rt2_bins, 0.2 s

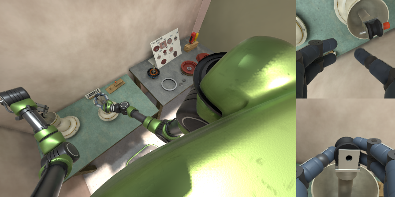R 650 1 328, 98 20 4, 19 -97 15, 20, tips 0 -19 145, 12 18 147, -12 19 147. L 715 321 408, 13 -5 -99, 60 80 4, 24, tips 0 21 145, 12 -20 147, -12 -20 147. Base. Camera 86 -39 1064, 38 -30 -87, -61 -79 0

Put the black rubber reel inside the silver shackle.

0 128 128 128 128 128 128 205 128 125 128 128 131 128 128 131 128 128 128 128 128 128 128 207 128 128 128 128 128 128 128 128 128 128 128 128
